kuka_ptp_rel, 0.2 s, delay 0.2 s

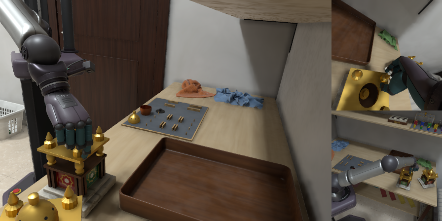R joints 26 64 43 64 -43 29 2, 760 -7 170, 0 0 -100, 97 26 0, 22, tips 15 21 124, 15 72 125, 6 44 74, -10 40 66, -21 39 60. Torso joints 735. Camera 1263 -113 472, -77 52 -37, 53 84 8

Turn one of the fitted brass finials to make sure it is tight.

GRIP(16.1)
SET_thumb({thumb_x 0.0, thumb_y 2.4, thumb_z -0.6})
SET_index({index_x 0.1, index_y -3.1, index_z -0.6})
SET_middle({middle_x 0.6, middle_y 0.0, middle_z -0.5})
SET_little({little_x -0.2, little_y 0.0, little_z -1.1})
